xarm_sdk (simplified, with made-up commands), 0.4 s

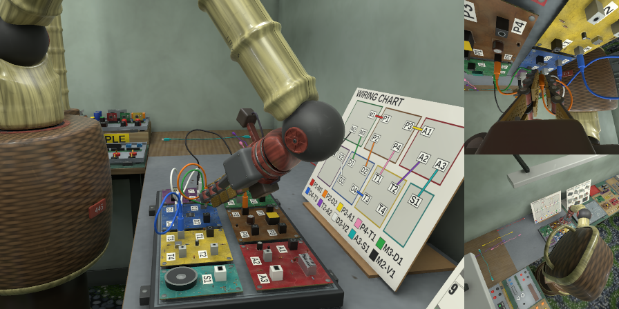R 499 -62 900, -67 47 -57, -59 -81 2, 10. Base. Camera 711 -701 1160, -25 93 -26, 96 26 1
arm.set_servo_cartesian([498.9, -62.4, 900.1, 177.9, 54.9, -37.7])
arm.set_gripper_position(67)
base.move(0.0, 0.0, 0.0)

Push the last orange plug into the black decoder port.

arm.set_servo_cartesian([498.9, -60.4, 900.1, 177.9, 55.0, -37.7])
arm.set_gripper_position(47)
base.move(0.1, 0.0, 0.0)
